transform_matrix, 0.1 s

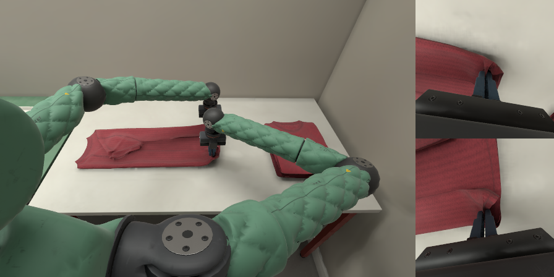R 644 -316 855, 0 0 -100, 5 -100 0, 5. L 832 -308 855, 0 0 -100, 4 -100 0, 4. Base. Camera -12 -269 1625, 70 -3 -72, -1 -100 2
right matrix: 0.999 0.049 0.003 0.644 0.049 -0.999 0.002 -0.316 0.003 -0.002 -1.000 0.855; gripper: 0.005
left matrix: 0.999 0.040 0.002 0.832 0.040 -0.999 0.003 -0.308 0.002 -0.003 -1.000 0.855; gripper: 0.004
base: 0.000 0.000 0.000

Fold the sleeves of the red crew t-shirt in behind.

right matrix: 0.999 0.048 0.001 0.644 0.048 -0.999 0.001 -0.313 0.001 -0.001 -1.000 0.864; gripper: 0.000
left matrix: 0.999 0.040 0.001 0.832 0.040 -0.999 0.004 -0.305 0.001 -0.004 -1.000 0.864; gripper: 0.000
